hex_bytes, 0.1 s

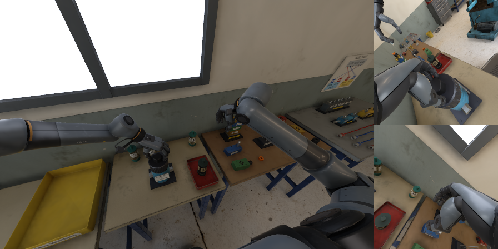R 175 382 449, 1 100 -1, -30 1 95, 51, tips 17 13 123, 27 81 124, 6 81 124, -16 81 121. L -142 507 357, 0 100 1, -100 0 -5, 53, tips 17 -12 124, 27 -81 125, 6 -81 125, -16 -81 121. Base. Camera 688, 0 64 76, 100 0 0

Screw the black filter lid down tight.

80080080080080080077680080080080080080080080080080080080080080080080080080086A8017CD8007FC83280080083980080483B800800800800
